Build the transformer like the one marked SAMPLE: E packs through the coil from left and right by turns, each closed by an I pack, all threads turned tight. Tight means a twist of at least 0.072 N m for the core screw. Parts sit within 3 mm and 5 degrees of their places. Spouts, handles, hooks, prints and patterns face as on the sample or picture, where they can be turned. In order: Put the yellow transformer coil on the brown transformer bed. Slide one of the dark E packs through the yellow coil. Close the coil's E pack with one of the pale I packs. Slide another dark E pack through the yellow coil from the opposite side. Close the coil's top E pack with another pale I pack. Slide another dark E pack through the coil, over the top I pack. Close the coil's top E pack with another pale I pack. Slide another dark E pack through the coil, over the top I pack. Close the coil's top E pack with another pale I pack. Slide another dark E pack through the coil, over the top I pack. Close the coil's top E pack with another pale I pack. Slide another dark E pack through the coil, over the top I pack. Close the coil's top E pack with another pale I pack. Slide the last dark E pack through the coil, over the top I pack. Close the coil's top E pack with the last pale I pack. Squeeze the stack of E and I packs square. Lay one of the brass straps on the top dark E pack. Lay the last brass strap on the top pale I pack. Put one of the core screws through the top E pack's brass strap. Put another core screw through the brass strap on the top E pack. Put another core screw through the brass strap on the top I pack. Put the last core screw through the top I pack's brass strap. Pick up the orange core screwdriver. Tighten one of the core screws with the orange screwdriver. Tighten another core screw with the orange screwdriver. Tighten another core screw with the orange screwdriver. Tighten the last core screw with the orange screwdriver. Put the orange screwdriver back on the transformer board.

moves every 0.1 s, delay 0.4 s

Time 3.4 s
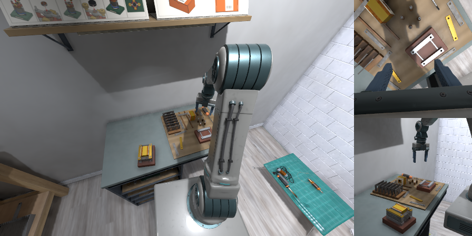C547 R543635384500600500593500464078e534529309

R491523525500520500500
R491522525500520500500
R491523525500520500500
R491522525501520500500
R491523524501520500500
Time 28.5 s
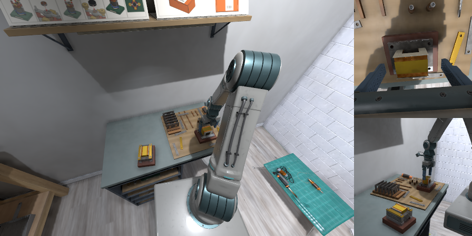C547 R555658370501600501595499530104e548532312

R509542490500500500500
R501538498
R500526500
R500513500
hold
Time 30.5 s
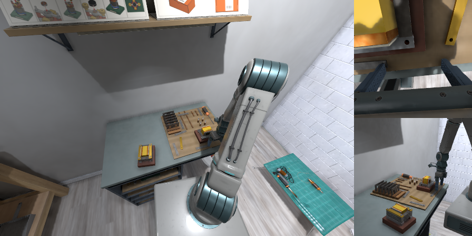C547 R569683355500600499596500528104e560543324

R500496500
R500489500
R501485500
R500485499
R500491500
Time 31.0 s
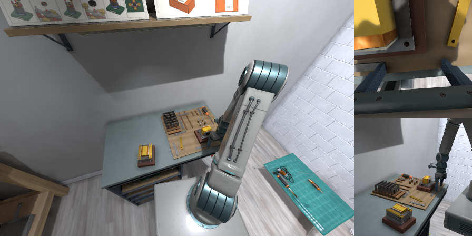C547 R569683355499600499596501528104e561544324

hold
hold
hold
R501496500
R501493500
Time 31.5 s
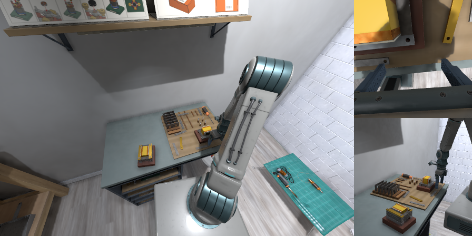C547 R569678355500600499596500528104e558540320

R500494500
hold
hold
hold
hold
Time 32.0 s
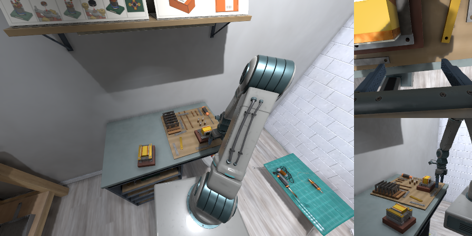C547 R569676355500600499596500528104e558539319

R502502492500499500500
R504503484
R507505474500498500500
R508506470500498500500
R507506473500498500500
R505504480
R502502490
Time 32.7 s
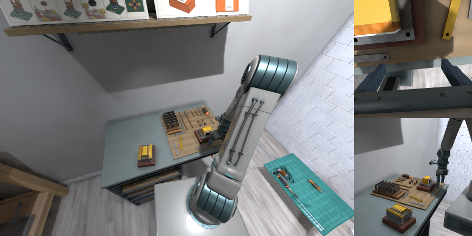C547 R570676352500600499596500529104e559538317

hold
R500500500
hold
hold
R500505500
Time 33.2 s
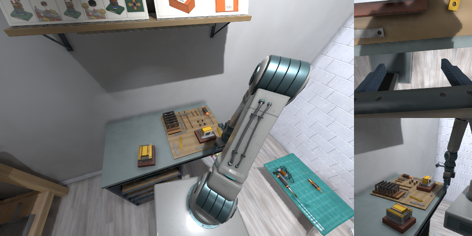C547 R573679341500600500595500532104e562538314

R500510500
R500513500
R500511500
R499507500
hold
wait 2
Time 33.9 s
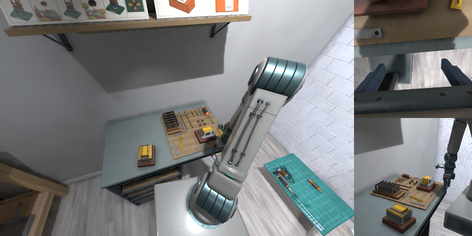C547 R573682341500600499595500531104e563540317

R500500500500500500490
hold
hold
hold
hold
R500500500500500500511
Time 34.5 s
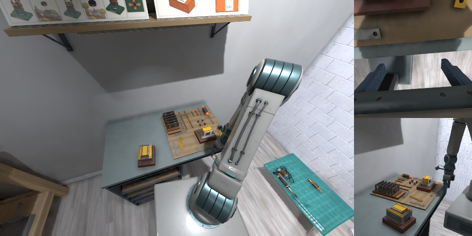C547 R573684341500600499595500531094e564541319

hold
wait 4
R494494501
R486488504
R470485508500501500500
R456488512500502500500
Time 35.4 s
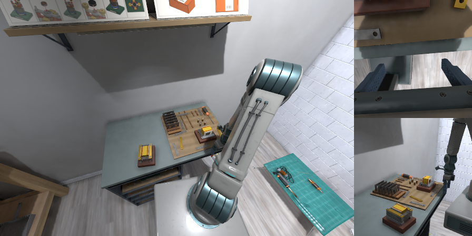C547 R573684341500600499595500531105e564541319

R450490513500502500500
R453491512
R464492509500501500500
R475495507
R487498504500501501500
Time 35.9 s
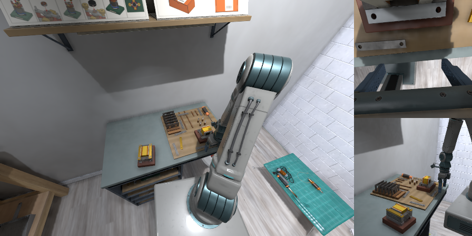C547 R557678345500600500596500530105e551537318

hold
hold
hold
hold
hold
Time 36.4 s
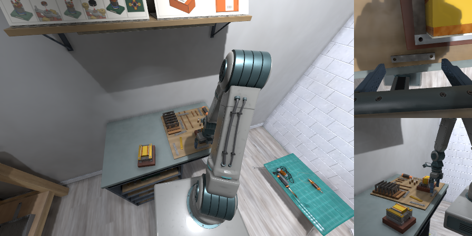C547 R545676348500600500596500528105e543535318

R500505500
R499511500500499499500
R499515500
R500514501
R501512500
R500510500
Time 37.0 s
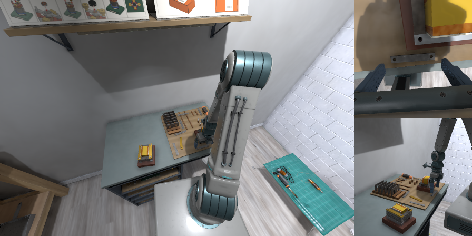C547 R545678348500600500596500528105e543537320

R499507500
hold
hold
hold
R500500500500500500489
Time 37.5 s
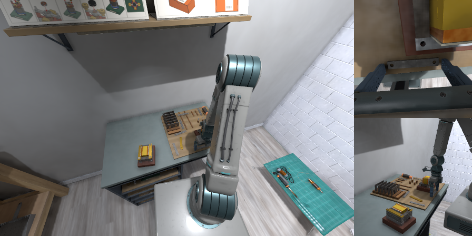C547 R545683348500600500596500529105e543540325

hold
hold
hold
hold
R503491503
R506481508
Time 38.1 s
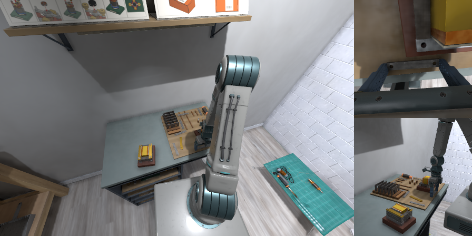C547 R545684348500600500596500529096e543541326

R513470518500499500500
R519464526500499500500
R523464531500499500500
R521470529
R514489519500499500500
R505507509
R501512502
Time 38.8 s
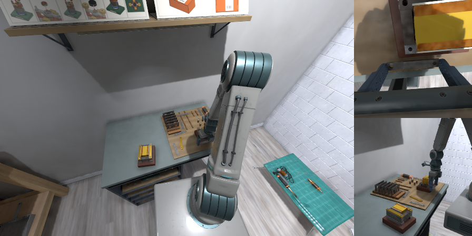C547 R550673354500600500595500530096e545535318

hold
hold
R500500499
hold
hold
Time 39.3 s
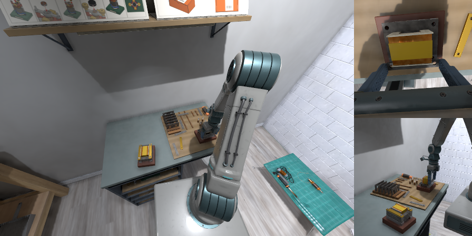C547 R556669363500600499595500531096e547536318

R500505500
R500509501500501500500
R499510502
R499506503
hold
hold
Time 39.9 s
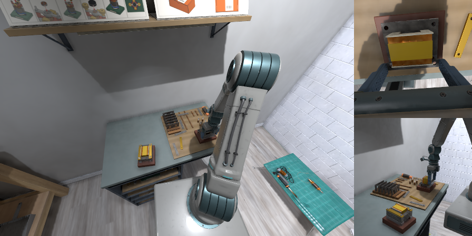C547 R556670363500600500595500531096e547536319

R500500500500500500497
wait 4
R500500500500500500508
hold
hold
hold
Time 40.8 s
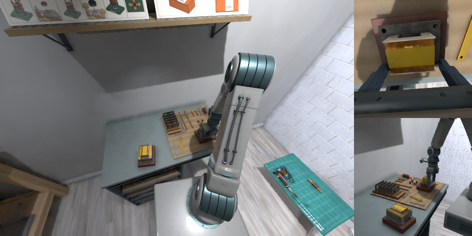C547 R555672364500600500595500530096e548538321

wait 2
R500490500500500500504
R499479500
R496465502
R489460505
R472471512
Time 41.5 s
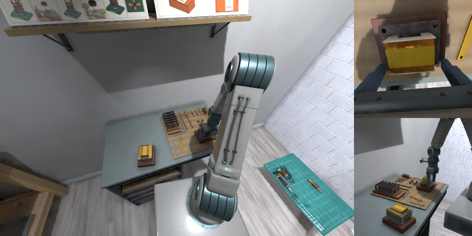C547 R555672364500600500595500530108e548538321

R456488518
R448499522
R447500524500499500500
R447500522
R447500522
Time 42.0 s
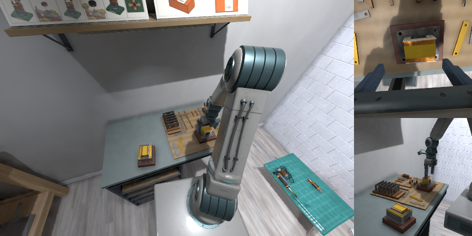C547 R545657368500600500595500530108e541532313

R447500522
R448500522
R448501522
R449502522
R455506519500499501500
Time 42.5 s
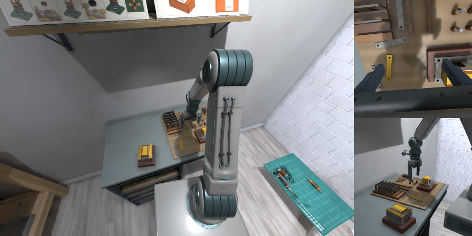C547 R521657378501600500595499531108e532535318

R463512515
R479517509
R492518504
R500511501
hold
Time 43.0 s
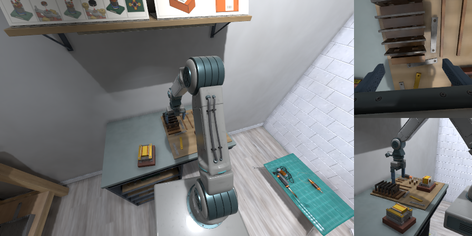C547 R497659388501600499595500531108e520541326

hold
hold
R500506500
R501511500
R501514500
R501512500
